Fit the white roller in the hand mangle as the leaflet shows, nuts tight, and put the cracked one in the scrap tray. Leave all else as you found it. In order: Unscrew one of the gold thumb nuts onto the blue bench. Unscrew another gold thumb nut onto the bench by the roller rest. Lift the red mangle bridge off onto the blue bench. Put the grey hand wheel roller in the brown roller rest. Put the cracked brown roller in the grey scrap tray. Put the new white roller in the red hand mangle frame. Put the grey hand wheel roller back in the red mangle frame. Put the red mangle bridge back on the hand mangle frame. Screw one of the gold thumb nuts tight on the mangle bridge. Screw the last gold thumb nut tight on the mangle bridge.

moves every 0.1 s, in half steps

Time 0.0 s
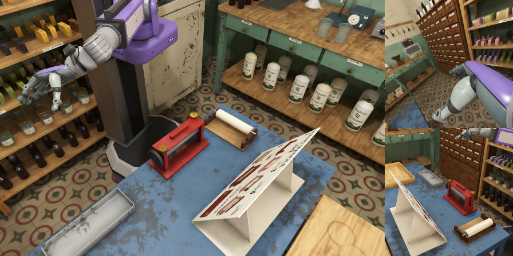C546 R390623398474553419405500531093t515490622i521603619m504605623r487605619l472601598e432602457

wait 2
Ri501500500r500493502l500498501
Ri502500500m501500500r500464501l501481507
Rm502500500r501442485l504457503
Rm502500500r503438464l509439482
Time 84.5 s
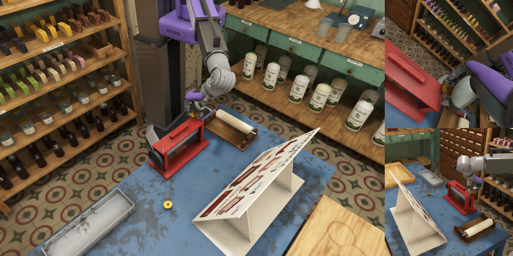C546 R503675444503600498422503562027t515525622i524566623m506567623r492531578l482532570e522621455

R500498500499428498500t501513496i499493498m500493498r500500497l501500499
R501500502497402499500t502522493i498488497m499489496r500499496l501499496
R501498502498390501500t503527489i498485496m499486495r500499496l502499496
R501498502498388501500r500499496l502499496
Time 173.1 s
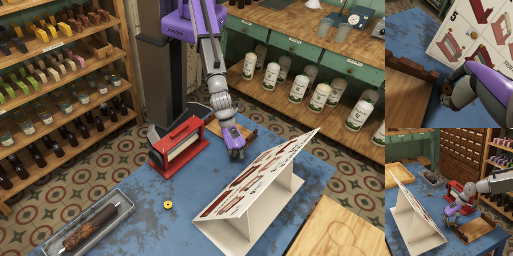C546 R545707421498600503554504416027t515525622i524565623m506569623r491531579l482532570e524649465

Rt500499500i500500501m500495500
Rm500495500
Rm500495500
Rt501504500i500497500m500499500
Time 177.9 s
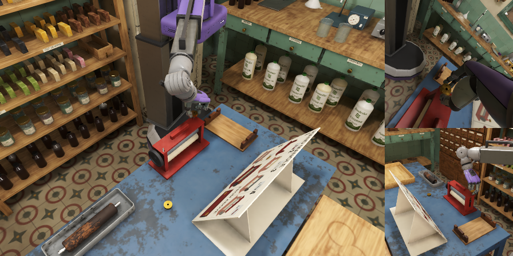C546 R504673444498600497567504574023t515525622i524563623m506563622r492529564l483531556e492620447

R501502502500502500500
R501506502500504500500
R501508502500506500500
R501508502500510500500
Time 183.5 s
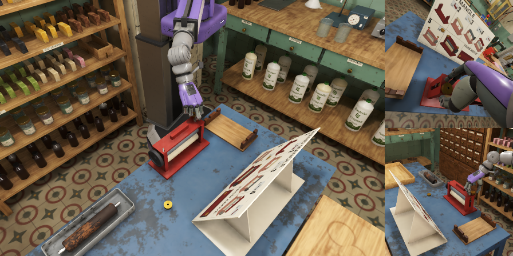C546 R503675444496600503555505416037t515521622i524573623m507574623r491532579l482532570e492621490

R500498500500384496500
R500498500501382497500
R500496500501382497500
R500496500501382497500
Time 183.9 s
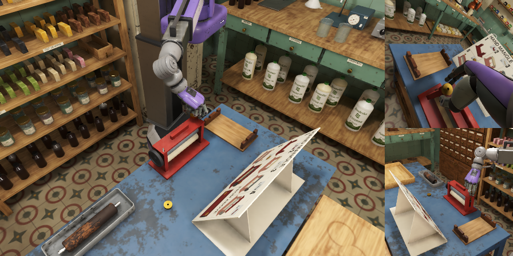C546 R503675444496600500599504487037t515521622i524573623m507574623r491532579l482532570e482621472

R500498500502384499500
R502498499502384499500
R502498499503386501500
R500498500503420501500
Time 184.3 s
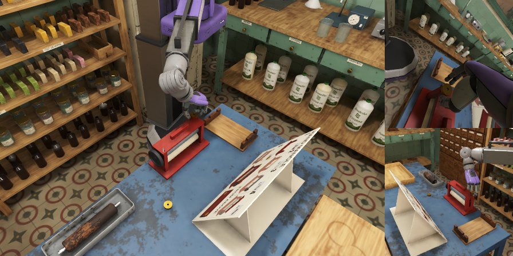C546 R503675444497600496577504564037t515522622i524573623m507574623r491532579l482532570e488621452

R500498500504464498500
hold
hold
R500498500i500498500m500498500
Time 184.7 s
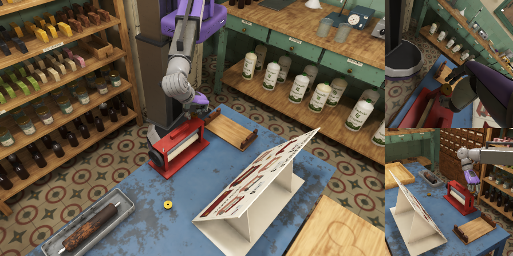C546 R503675444498600498571503570037t515522622i524573623m507574623r491532579l482532570e490622448

R500498500499502503500t500504500i500495500m500495500
Rt500505500i500494500m500494500
R500500500i500494500m500494500
Rt500504500i500494500m500494500
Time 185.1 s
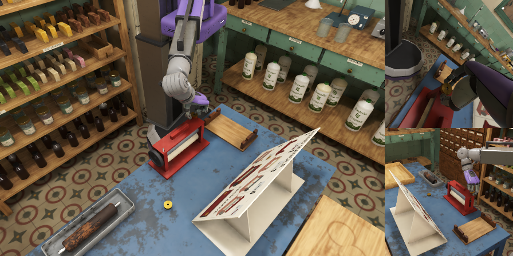C546 R503675444497600497572504569026t515526622i524567623m507567623r491532579l482532570e490621448

R500498500500502500500t500504500i500494499m500494499
R500498500500504500500t500504500i500499500m500499499
R500498500500510500500t501509498i499494499m499494498r500499498l500500499
R500498500500520500500t502518493i498489497m499489495r501499496l501500497
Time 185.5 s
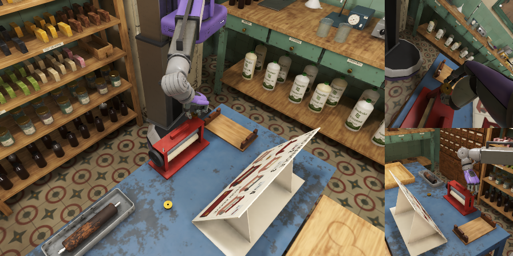C546 R503675444497600498576504565023t515528622i524566623m506566623r491531578l482532569e489621448

R501498502500536500500t503526489i497483495m499484493l502499496
R501500502500568500500m499485494r500499496l502499496
R500498500500596500500i498484496r500499496l501499496
R500498500497608499500t503526490r500499496l501499496
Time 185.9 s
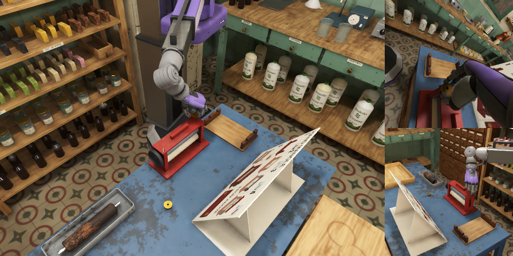C546 R503675444496600500599504516021t515529622i525565623m505564623r492530574l483531564e483621458

R500498500497610499500r500499496l501499496
R501498502498612501500r500499496l501500496
R501498502498612501500t503526489r500499496
R501498502498610501500
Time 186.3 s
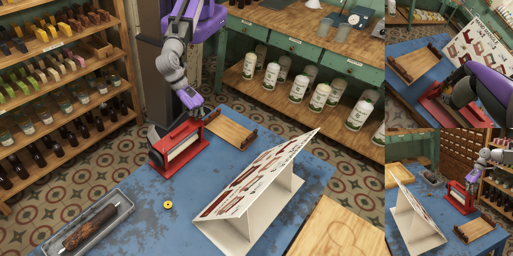C546 R503675444497600503579504439021t514529622i525564623m505564623r492529569l484530559e484621478

R500498500498610501500t504526489i496485496r500499496l500500498
R499498503498610501500
R499498503496610502500r500500496l500501499
R501498502497610504500
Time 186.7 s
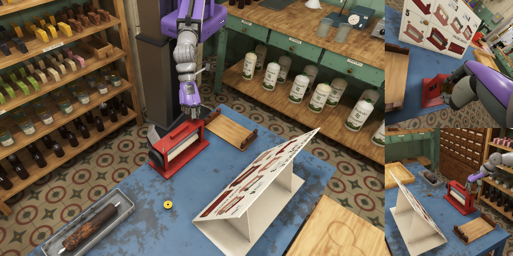C546 R503675444501600504509504401021t515529622i524565623m505565623r492529566l484531557e496621493

R501498502499608503500i498483495r500500497l500501500
R501498502499608503500
R501498502499610503500
R500498500499612503500
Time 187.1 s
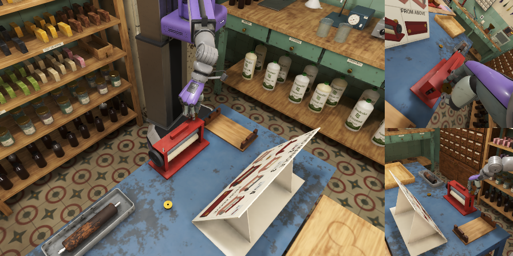C546 R503675444504600502435504424020t515529622i525564623m505565623r492528565l483531557e512621492

R500498500502612504500
R500498500504612503500
R501498502503610501500
R501498502501612502500
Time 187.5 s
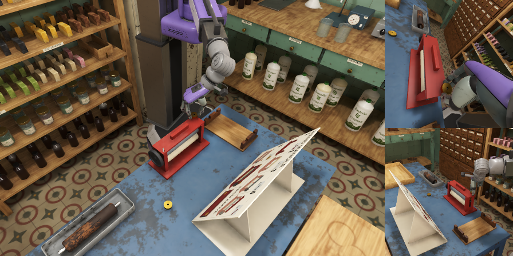C546 R503675444504600499400504496020t515529622i525564623m505564623r492528565l483531557e524621477

R500498500503614501500
R502496499503612501500
R501496502503606501500
R500496500503568501500
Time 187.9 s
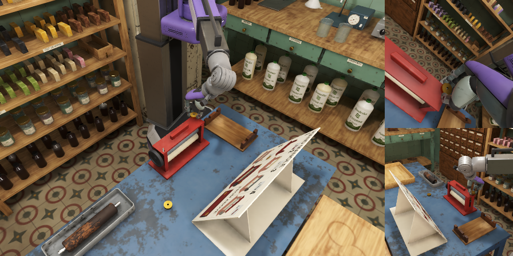C546 R503675444502600496426504567020t514529622i525564623m505564623r492528565l483531557e523622456

R500496500504528498500
hold
hold
hold
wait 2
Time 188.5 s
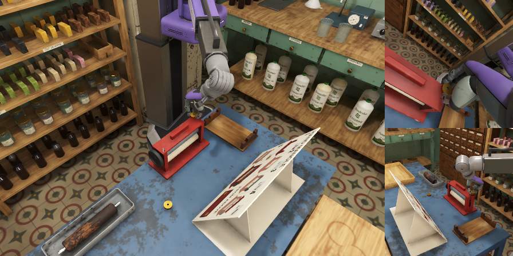C546 R503675444503600498430503571020t514529622i525564623m505565623r492528565l483531557e521622453

Rt506526489i496483495r500501498
R500496500
hold
hold
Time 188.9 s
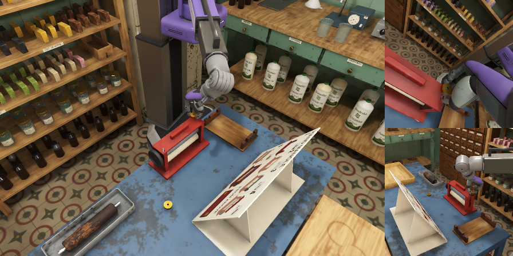C546 R503675444503600498430503571021t515529622i524565623m505564623r492529564l483531557e521622453

Rt502515495i498490498m501492497r500500499
Rt500501500i500499500m500499500r500499500l501500500
Rt500499500i500501500m500501500r500499500l501500500
R500496500498498501500r499500500l499500500
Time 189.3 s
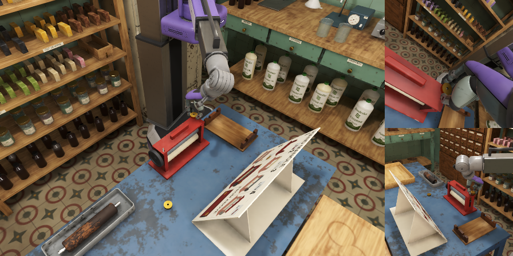C546 R503675444503600498429503571025t515527622i524566623m505566624r492528565l484531556e521621453

R500498500500492500500t500500499m500501500r500501500l499500500
R501498502500482500500t500499500i500501500
R501498502500446500500t500496500i500504500m500504500l501500500
R501500502500408500500t500493500i500508499m500508499r500500503l501500505
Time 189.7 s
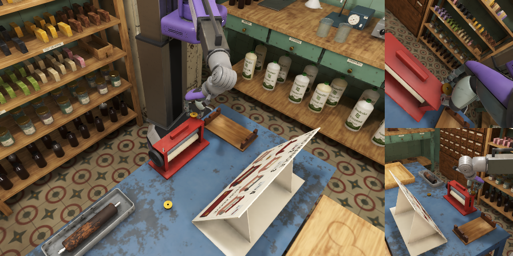C546 R503675443503600499412504548029t515525622i524569623m505569624r492529565l483531556e523621457

R501500502500390500500t500495500i500506500m501508499r499500503l500500509
R501498502498386501500t500498500m501503499r499501510l499501511
R501498502498382501500m501500500l499500505
R501498502498384501500r499502506l500501502
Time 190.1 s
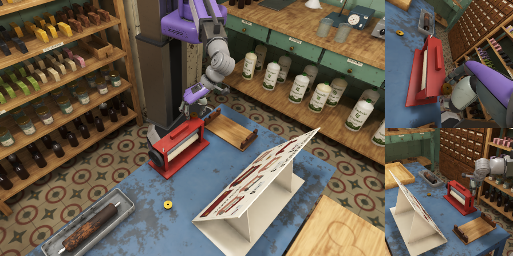C546 R503675444503600502406504467038t515521622i524574623m506574623r492530575l482531566e524621478

R501498502497386499500r500501503l500501502
R501498502497386499500r500501502l500501505
R501498502497388499500r500500502
R499498503497388499500
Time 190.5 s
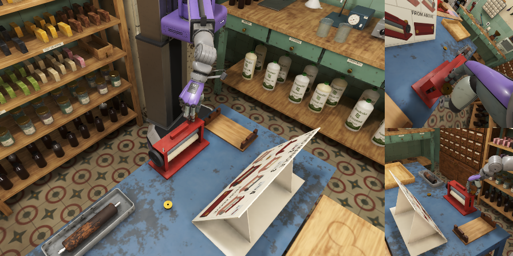C546 R503675444501600505461505408038t515521622i524574623m506574623r491531578l482532570e511621492

R499498503497392499500
R498496501497394499500
R499498498498394496500
R500498500500388496500
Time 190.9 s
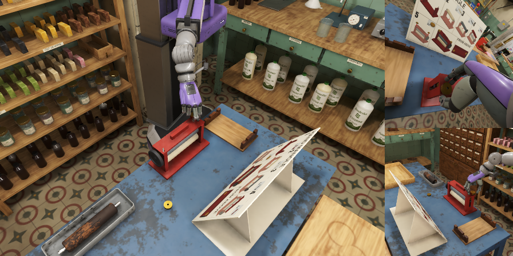C546 R503675444497600504539505408038t515521622i524574623m506574623r491531579l482532570e495621492

R500498500501388497500
R500498500499386498500
R502498499501384497500
R502498499501386497500
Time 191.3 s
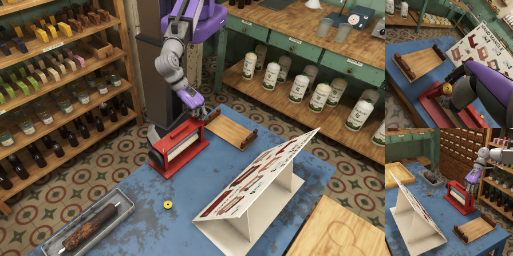C546 R503675444495600500594505467038t515521622i524574623m506574623r491531579l482532570e484621477

R500498500503384496500
R500498500504384498500
R500498500502384499500
R501498502502386499500
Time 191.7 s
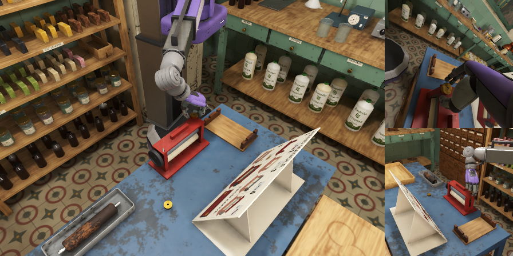C546 R503675444497600496587505549038t515521622i524574623m506574623r491531579l482532570e485621456

R503496501504418500500
R502496499504464500500
hold
hold
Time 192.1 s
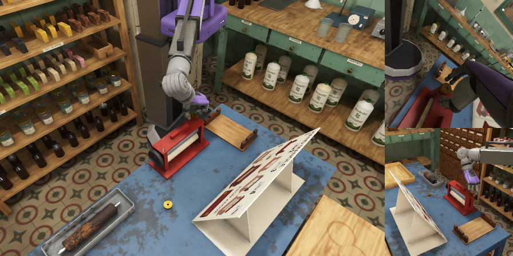C546 R503675444498600498571503570038t515521622i524574623m506574623r491531579l482532570e490621448

hold
hold
R501500502
R501502502
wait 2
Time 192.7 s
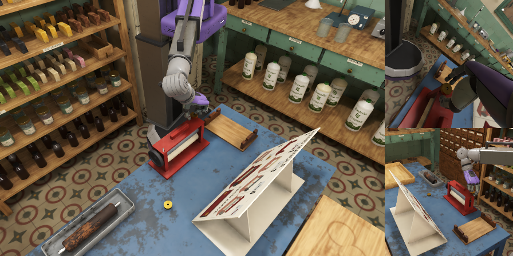C546 R503675444498600498571503570038t515521622i524574623m506574623r491531579l482532570e490622448

Ri500496500m500499500
Rt500504500i500492500m500496500
R501498502498502501500i500492500m500495500
Rt500504500i500492499m500495500
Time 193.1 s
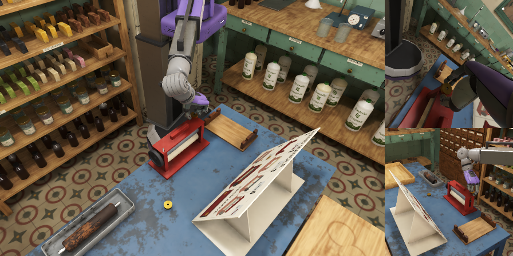C546 R503675444497600497572504570029t515524622i524567623m506570623r491531579l482532570e490622448

Rt500504500i500492499m500495500
R500498500500502500500t500504500i499497499m500495500
R500498500500504500500t500504500i499499500m500495500
R500498500500510500500t501500500i499498500m500499500
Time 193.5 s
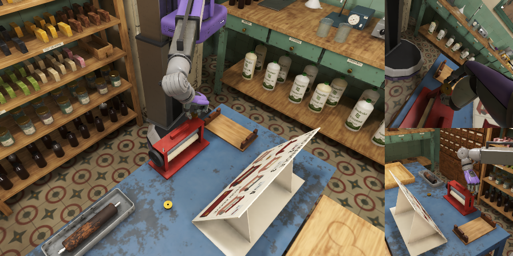C546 R503675444497600497573504568024t515527622i524566623m506566623r491531579l482532570e490621448

R500498500500520500500t501509497i499492498m500495498r500500498l501500499
R500500500500536500500t502520493i498486497m499490496r500499496l501499496
R501500502500566500500t503527490i497483496m499486494l502499496
R500498500500594500500t503525490r500499496l502499496
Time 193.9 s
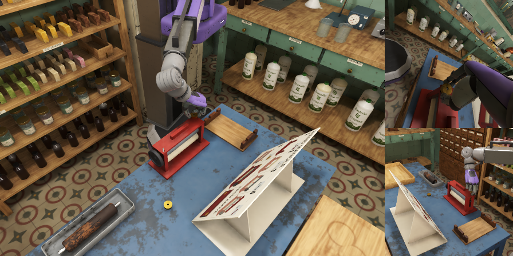C546 R503675444496600499593504536021t514528621i524564623m506565623r491530575l483531566e485622454

R500498500499608498500t504526490i497483496m500487495r500499496l502500496
R500498500497612499500r500499496l501499496
R500498500498612501500r500499496l501499496
R498498501498612501500i497485496r500499496l500499496
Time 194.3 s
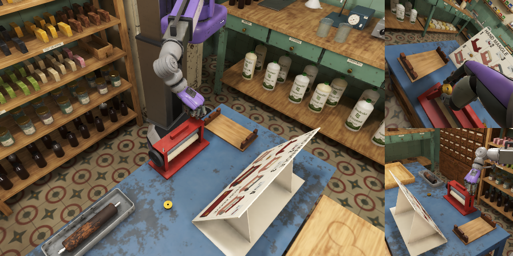C546 R503675444497600503590504457021t514528622i524563623m506565623r492529571l484530561e483621473

R498498501498612501500
R498498501498612501500r500499496
R499498503496610502500r500499496l500501498
R499498503497610504500
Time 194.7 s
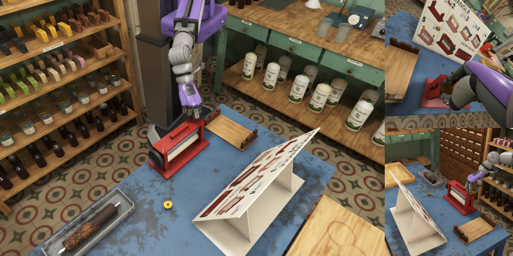C546 R503675444500600504529504404021t514528622i524563623m506565623r492528567l483530558e493621490

R499498503499608503500r500500496
R499498503499606503500
R500498504499608503500
R500498504499610503500
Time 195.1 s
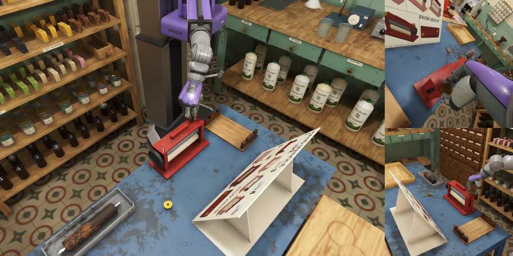C546 R503675444503600503452505413021t514528622i524563623m506565623r492528566l483531557e508621494

R499498503499612503500
R499498503502610504500
R502498504502610504500
R502498504502612504500
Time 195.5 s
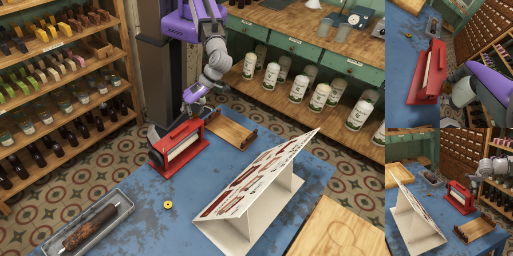C546 R503675444504600500403504475021t514528622i524563623m506565623r492528566l483531557e522621481

R501498502503612501500
R501498502503612501500
R502498504503610501500
R503498501503606501500
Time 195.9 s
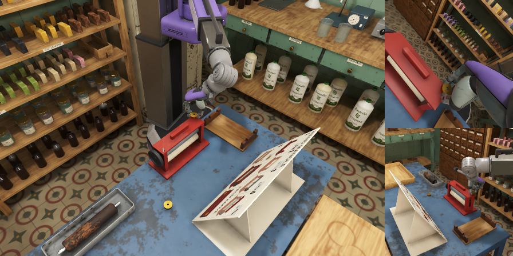C546 R503675444503600497416504554021t514528622i524563623m506564623r492528566l483531557e524622461

R503496501502570499500
R503496501504528498500
hold
Rt506526489m499486494r500501498
